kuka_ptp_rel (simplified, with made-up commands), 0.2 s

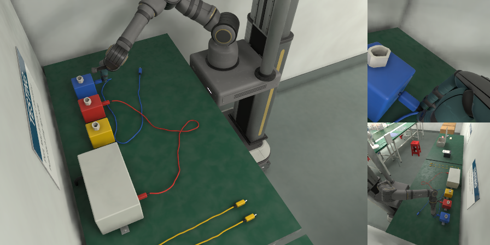R joints -143 -56 -117 88 -89 85 138, 571 -69 47, 23 0 -97, 0 -100 0, 0, tips 11 33 104, 16 46 106, 2 43 104. Torso joints 460. Base. Camera 653 960 940, -25 -59 -77, -92 40 -1

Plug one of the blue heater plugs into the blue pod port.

PTP_REL {A1 -0.66, A2 -0.56, A3 -0.30, A4 -1.37, A5 -0.20, A6 0.06, A7 -0.62}
SET_middle({middle_x 0.3, middle_y -1.3, middle_z 0.0})
